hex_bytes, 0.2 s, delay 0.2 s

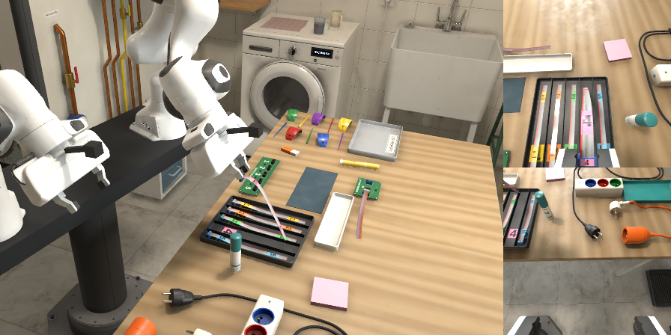R -309 539 788, 58 78 -23, -36 0 -93, 80. L -2 554 924, 58 78 -25, -39 0 -92, 16. Camera 747, 2 51 86, 100 -4 0

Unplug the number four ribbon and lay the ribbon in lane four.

8008008008008008000135F380B8A4800800800FF5
